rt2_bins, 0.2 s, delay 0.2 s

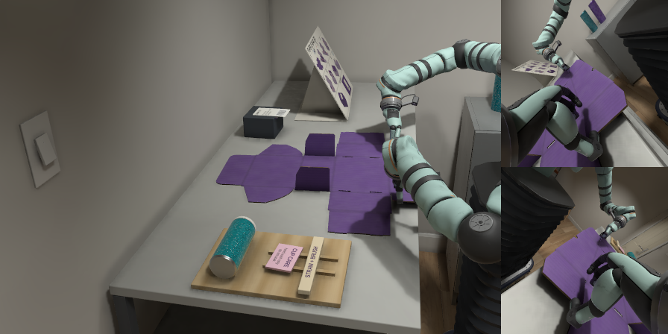R 391 -232 23, -1 13 -99, -4 99 13, 33, tips 13 7 92, 13 69 91, 5 37 63. L 380 77 22, 1 -13 -99, -4 99 -13, 33, tips 13 -7 92, 13 -69 91, 5 -37 62. Base. Camera 435 1306 666, 23 -88 -42, -97 -23 -5

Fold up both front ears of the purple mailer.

0 127 143 141 128 128 128 168 128 130 127 128 128 128 128 128 128 129 114 140 128 128 128 168 128 127 128 128 128 128 128 128 128 128 128 128
